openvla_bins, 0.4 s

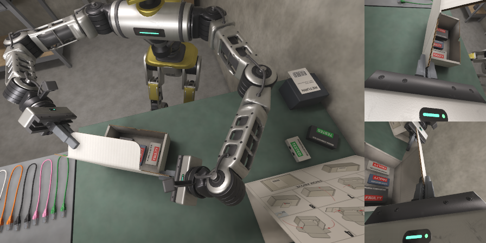R -286 58 434, 74 67 -5, -16 9 -98, 2. L -53 159 476, -67 15 73, 18 -92 35, 2. Base. Camera 641, -8 -40 -91

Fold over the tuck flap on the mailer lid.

129 128 132 102 124 133 0 128 128 128 128 128 128 0 128 128 128
